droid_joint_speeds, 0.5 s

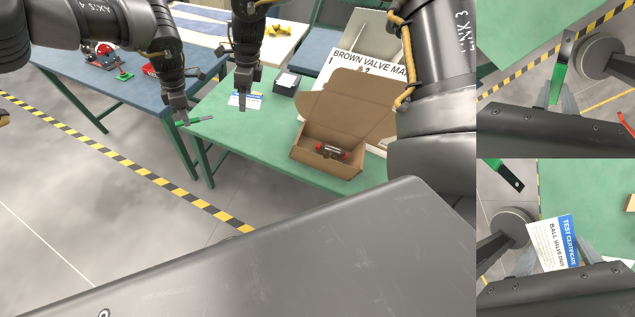R joints 122 20 -120 95 -70 28 -76, 550 -191 209, 0 0 -100, 85 -53 0, 74. L joints 117 -8 -129 71 -57 43 -99, 573 16 159, -7 0 -100, -100 0 7, 21. Torso joints 673. Base. Camera 114 -23 556, 52 -17 -83, -31 -95 0

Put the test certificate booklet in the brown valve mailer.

[0.01, 0.02, 0.01, 0.04, 0.00, -0.01, 0.02, 0.34, 0.01, 0.01, 0.02, 0.03, -0.01, -0.02, 0.02, 1.00, 0.000, -0.052, 0.000, 0.007]
